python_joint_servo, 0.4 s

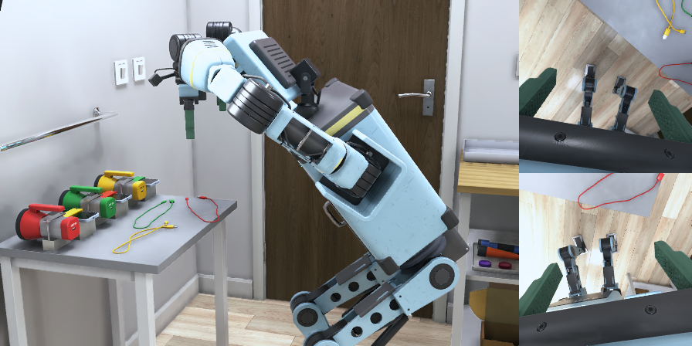R joints 166 40 -79 103 -49 115 -104, 390 -187 345, 0 0 -100, 0 -100 0, 110. L joints 163 23 -88 82 -58 109 -114, 491 106 322, 0 0 -100, 0 -100 0, 110. Torso joints 241. Base. Camera 513 1778 621, -12 -96 -24, -99 12 -1
right.servo_j([2.896, 0.695, -1.373, 1.797, -0.855, 2.010, -1.817])
right.gripper.move(0.110)
left.servo_j([2.839, 0.402, -1.532, 1.438, -1.016, 1.905, -1.998])
left.gripper.move(0.110)
torso.move(0.241)
base.move(0.000, 0.000, 0.000)

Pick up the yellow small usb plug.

right.servo_j([2.896, 0.694, -1.373, 1.797, -0.855, 2.010, -1.816])
left.servo_j([2.839, 0.403, -1.532, 1.439, -1.016, 1.905, -1.998])
base.move(0.044, 0.067, 0.000)
